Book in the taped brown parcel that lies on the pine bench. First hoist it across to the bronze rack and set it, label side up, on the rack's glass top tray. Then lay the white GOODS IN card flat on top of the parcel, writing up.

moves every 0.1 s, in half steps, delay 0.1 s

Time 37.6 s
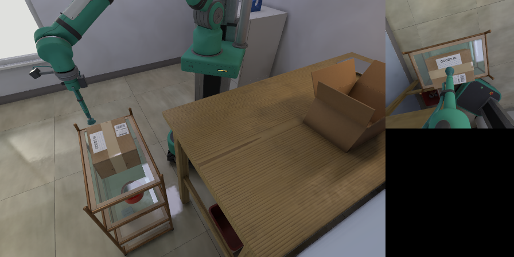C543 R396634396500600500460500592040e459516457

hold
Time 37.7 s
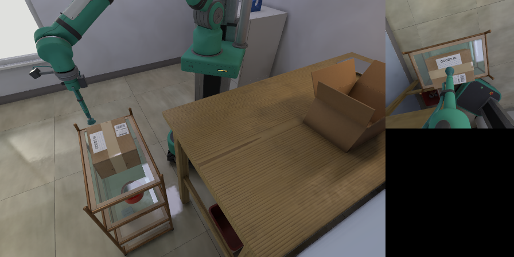C543 R396634396500600500460500592040e459516457

done
